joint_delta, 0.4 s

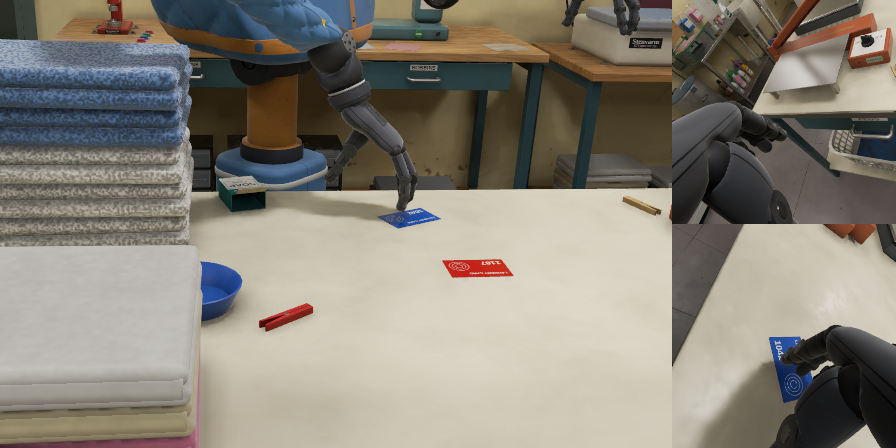R joints 66 46 -117 107 25 -44 69, 373 -197 43, -17 -10 -98, 88 43 -20, 96, tips 17 -13 122, 29 106 123, 6 107 125, -18 107 121. L joints 15 29 10 111 31 -90 2, 481 402 251, 0 0 -100, -100 0 0, 96, tips 17 13 122, 29 -106 124, 6 -107 125, -18 -107 121. Torso joints 564. Camera 1060 -1214 470, -55 75 -37, 80 60 4

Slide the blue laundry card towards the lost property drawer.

R530492465491507504504500 L501500500500501499500500
